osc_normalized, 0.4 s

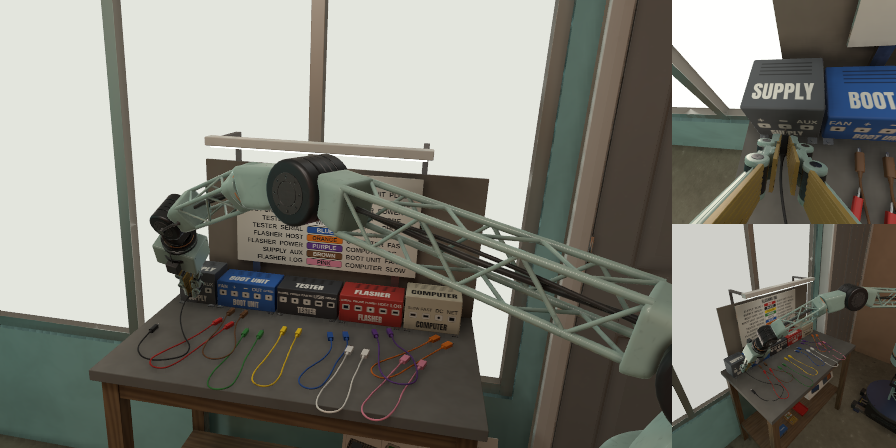R 1034 -731 70, 16 -55 -82, -98 1 -20, 11. Camera 386 554 694, 16 -94 -28, -98 -18 4

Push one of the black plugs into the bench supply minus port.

[0.005, -0.045, 0.000, 0.000, 0.000, 0.000, 1.00]
